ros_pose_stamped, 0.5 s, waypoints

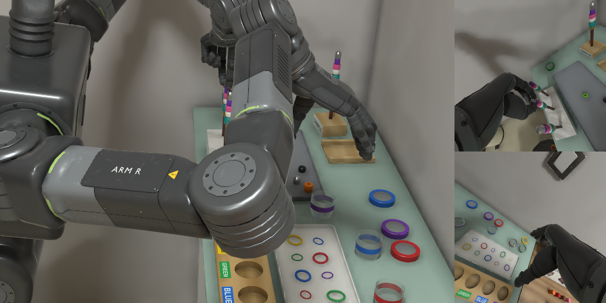R 471 -98 1055, 0 0 -100, 100 0 0, 96, tips 15 -12 123, 21 106 124, 4 106 125, -13 107 122, -28 104 102. L 366 346 962, 0 -1 -100, 8 -100 1, 6, tips 15 -37 124, 24 -58 125, 6 -58 125, -10 -40 64, -21 -39 58. Base. Camera 235 -1071 1584, 8 87 -48, 100 -7 4
right_pose: {position: {x: 0.4711, y: -0.0984, z: 1.0545}, orientation: {x: -0.707, y: -0.707, z: 0.001, w: 0.000}}
right_gripper: {position: 0.0960}
right_thumb: {thumb_x: 0.0149, thumb_y: -0.0120, thumb_z: 0.1231}
right_index: {index_x: 0.0211, index_y: 0.1056, index_z: 0.1242}
right_middle: {middle_x: 0.0039, middle_y: 0.1063, middle_z: 0.1253}
right_ring: {ring_x: -0.0126, ring_y: 0.1067, ring_z: 0.1216}
right_little: {little_x: -0.0282, little_y: 0.1044, little_z: 0.1022}
left_pose: {position: {x: 0.3662, y: 0.3463, z: 0.9621}, orientation: {x: 0.999, y: 0.040, z: 0.000, w: 0.003}}
left_gripper: {position: 0.0057}
left_thumb: {thumb_x: 0.0150, thumb_y: -0.0369, thumb_z: 0.1239}
left_index: {index_x: 0.0236, index_y: -0.0577, index_z: 0.1252}
left_middle: {middle_x: 0.0058, middle_y: -0.0576, middle_z: 0.1247}
left_ring: {ring_x: -0.0096, ring_y: -0.0401, ring_z: 0.0640}
left_little: {little_x: -0.0212, little_y: -0.0390, little_z: 0.0580}
base: {forward: 0.0000, left: 0.0000, turn_left: 0.000}

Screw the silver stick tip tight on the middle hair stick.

right_pose: {position: {x: 0.4712, y: -0.0985, z: 1.0544}, orientation: {x: -0.707, y: -0.707, z: 0.001, w: 0.000}}
left_pose: {position: {x: 0.3654, y: 0.3466, z: 0.9625}, orientation: {x: 0.964, y: -0.267, z: 0.002, w: 0.003}}
left_gripper: {position: 0.0000}
left_thumb: {thumb_x: 0.0159, thumb_y: -0.0465, thumb_z: 0.1208}
left_index: {index_x: 0.0227, index_y: -0.0522, index_z: 0.1232}
left_middle: {middle_x: 0.0059, middle_y: -0.0527, middle_z: 0.1229}
left_ring: {ring_x: -0.0095, ring_y: -0.0400, ring_z: 0.0585}
left_little: {little_x: -0.0206, little_y: -0.0390, little_z: 0.0543}
base: {forward: -0.0001, left: -0.0001, turn_left: 0.000}
